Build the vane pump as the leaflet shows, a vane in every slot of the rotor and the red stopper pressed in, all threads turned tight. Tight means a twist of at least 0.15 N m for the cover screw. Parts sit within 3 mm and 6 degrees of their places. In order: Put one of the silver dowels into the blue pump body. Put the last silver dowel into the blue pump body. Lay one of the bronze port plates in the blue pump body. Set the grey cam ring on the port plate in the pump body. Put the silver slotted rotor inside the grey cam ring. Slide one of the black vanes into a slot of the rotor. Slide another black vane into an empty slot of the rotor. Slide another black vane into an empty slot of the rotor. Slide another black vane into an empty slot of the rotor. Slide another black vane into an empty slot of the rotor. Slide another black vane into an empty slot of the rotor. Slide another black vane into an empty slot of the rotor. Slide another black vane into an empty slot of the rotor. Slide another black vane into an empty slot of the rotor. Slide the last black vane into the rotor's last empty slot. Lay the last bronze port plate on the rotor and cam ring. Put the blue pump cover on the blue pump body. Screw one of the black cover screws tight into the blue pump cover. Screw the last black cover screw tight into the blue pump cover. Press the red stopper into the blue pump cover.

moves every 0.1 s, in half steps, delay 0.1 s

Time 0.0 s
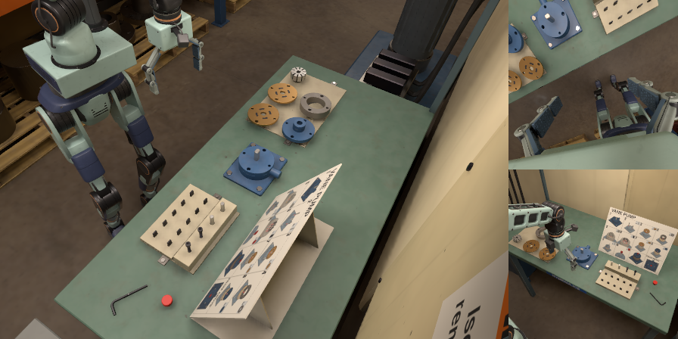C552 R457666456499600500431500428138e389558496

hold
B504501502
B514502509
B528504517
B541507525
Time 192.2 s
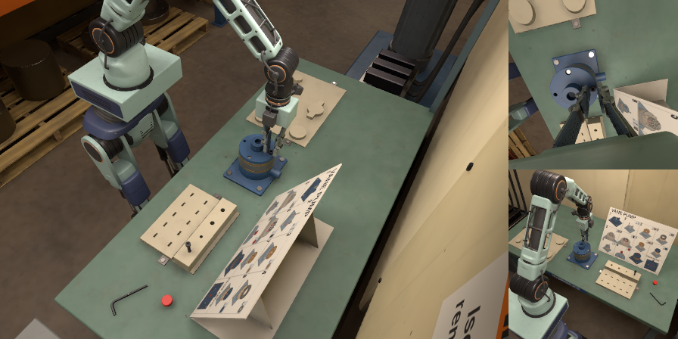C552 R524702429499600500596501471018e463574453

R500500500500394500500
R500500500500396500500
R500500500500414500500
R500500500500436500500
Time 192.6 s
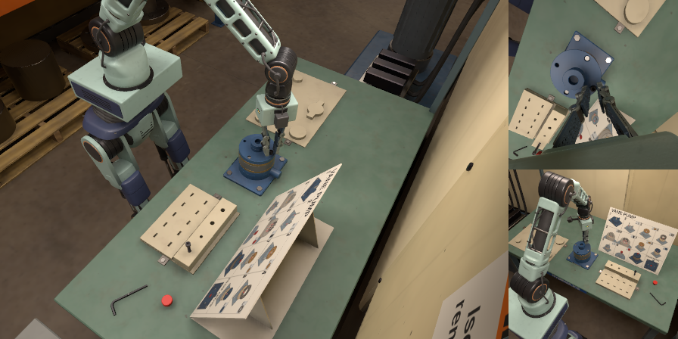C552 R524702429499600500593501537018e461575449

R500500500500466500500
hold
hold
R500500500500500500482
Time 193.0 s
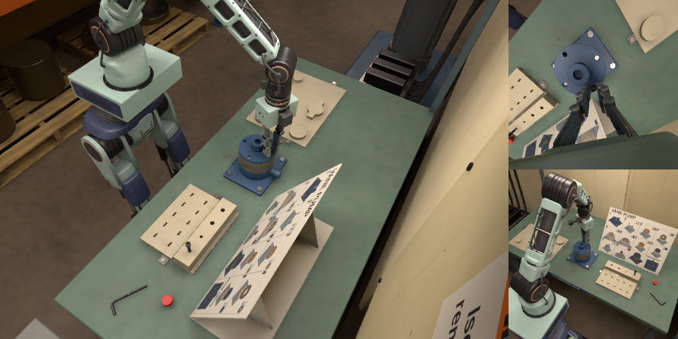C552 R524702429499600500583501556018e460575446

R500500500
hold
hold
hold
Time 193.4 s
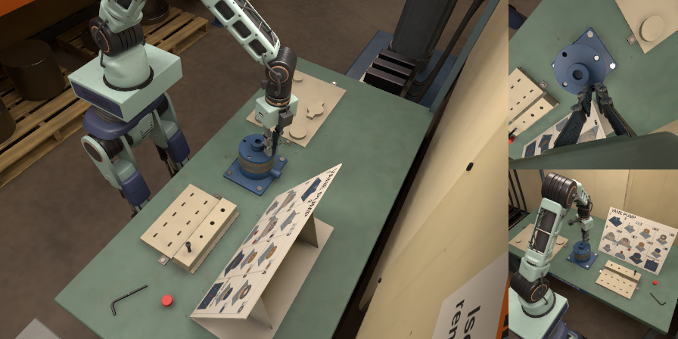C552 R524702429499600500582501557011e460575446

hold
hold
hold
R500500500500526500500
R500500500500552500500
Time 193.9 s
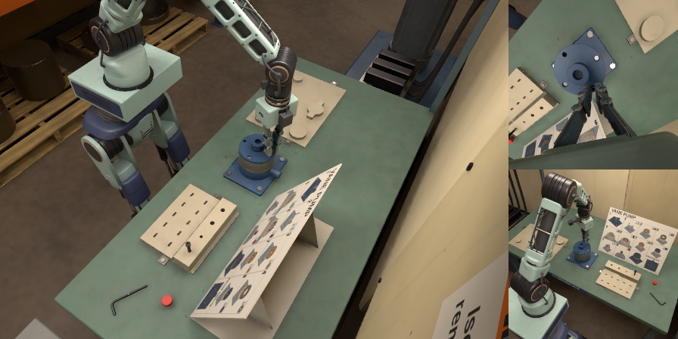C552 R524702429499600500584501555011e460575446

R500500500500576500500
R500500500500596500500
R500500500500604500500
R500500500500604500500
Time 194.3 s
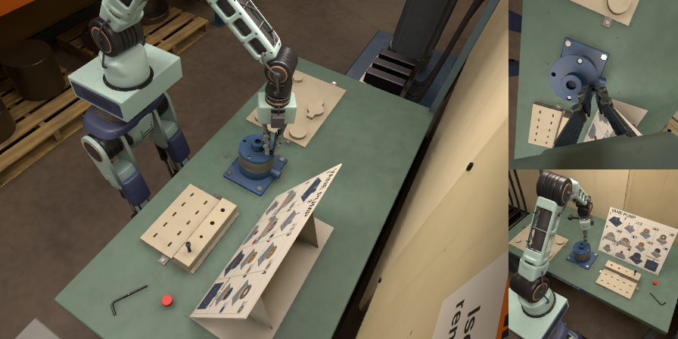C552 R524702429499600500599501486011e462575452

R500500500500606500500e517498534
R500500500500606500500
R500500500500606500500
R500500500500604500500
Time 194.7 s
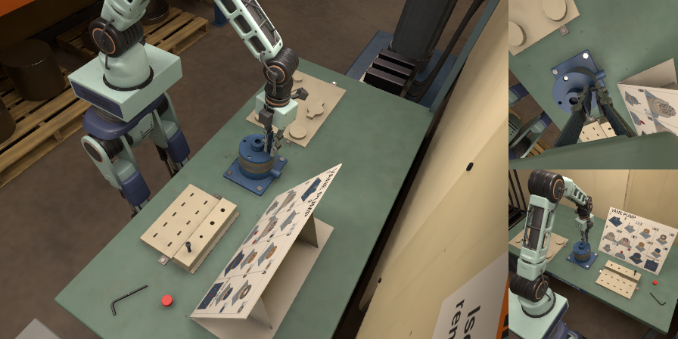C552 R524702429499600501558501419011e465574458

R500500500500604500500
R500500500500606500500
R500500500500606500500
R500500500500604500500
